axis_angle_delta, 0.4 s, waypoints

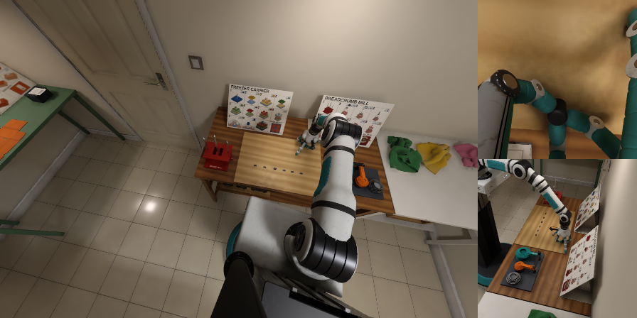R 734 -45 16, 0 0 -100, 67 74 0, 15, tips 0 -16 132, 99 -32 140, 9 13 132, -9 12 132, -100 -32 140. Base. Camera 6 207 963, 45 15 -88, 31 -95 0

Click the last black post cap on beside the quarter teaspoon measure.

position: -0.2 -0.8 2.2; rotation: -0.01 0.03 1.00 2.5; gripper: 0.1; thumb: 0.0 0.4 -0.3; index: -0.9 0.3 0.4; middle: -0.3 -0.5 -0.3; ring: 0.3 -0.4 -0.3; little: 0.1 0.0 0.1
base: 0.0 0.0 0.0
